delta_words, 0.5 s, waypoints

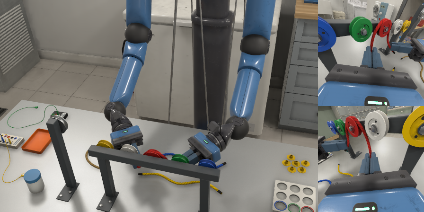R -118 813 781, 36 17 -92, -93 0 -37, 6. L 5 795 740, -84 17 -52, -52 0 85, 6. Base. Camera 1734, -4 61 79, 100 6 0

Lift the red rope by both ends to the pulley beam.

R away 1 tipaway 0 open 20 L right 0 close 6 B500500500
